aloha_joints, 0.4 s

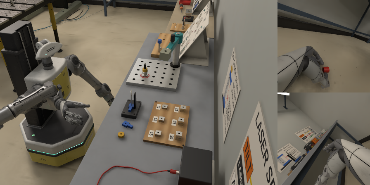R joints -30 107 64 144 -144 90 -9, 492 -406 789, 99 13 -3, 13 -99 8, 104, tips 9 -10 133, 25 112 135, 7 113 135, -11 113 131. L joints 29 23 -70 38 -12 34 109, 572 93 10, -24 -73 -64, -95 32 0, 17, tips 16 -28 123, 17 -74 124, 7 -47 80, -11 -43 71. Torso joints 172. Base. Camera 987 -1266 1621, -19 78 -60, 97 24 0
[0.502, 0.410, -1.224, 0.660, -0.214, 0.602, 1.903, 0.16, 0.016, -0.028, 0.123, 0.017, -0.074, 0.124, 0.007, -0.047, 0.080, -0.011, -0.043, 0.071, -0.528, 1.867, 1.111, 2.505, -2.522, 1.564, -0.157, 1.00, 0.009, -0.010, 0.133, 0.025, 0.112, 0.135, 0.007, 0.113, 0.135, -0.011, 0.113, 0.131, 0.172, 0.000, 0.000, 0.000]

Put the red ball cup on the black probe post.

[0.503, 0.399, -1.228, 0.645, -0.211, 0.609, 1.902, 0.14, 0.016, -0.030, 0.123, 0.017, -0.072, 0.124, 0.007, -0.047, 0.081, -0.011, -0.044, 0.071, -0.528, 1.869, 1.110, 2.503, -2.522, 1.563, -0.156, 1.00, 0.009, -0.010, 0.133, 0.025, 0.112, 0.135, 0.007, 0.113, 0.135, -0.011, 0.113, 0.131, 0.172, 0.000, 0.000, 0.000]
